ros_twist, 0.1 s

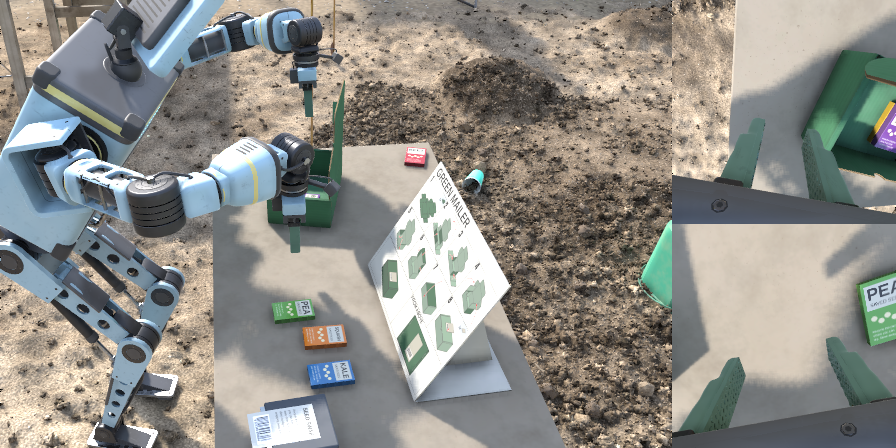R 558 -217 909, 1 0 -100, 21 -98 0, 72. L 509 298 947, 7 -19 -98, 17 -96 20, 34. Base. Camera 817 -1610 1948, -10 81 -58, 99 13 1

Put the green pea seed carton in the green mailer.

right_twist: {linear: {x: 0.028, y: -0.247, z: -0.063}, angular: {x: -0.02, y: -0.09, z: 0.20}}
right_gripper: {position: 0.072}
left_twist: {linear: {x: 0.000, y: 0.000, z: 0.000}, angular: {x: 0.00, y: 0.00, z: 0.00}}
left_gripper: {position: 0.034}
cmd_vel: {linear: {x: 0.000, y: 0.000}, angular: {z: 0.00}}
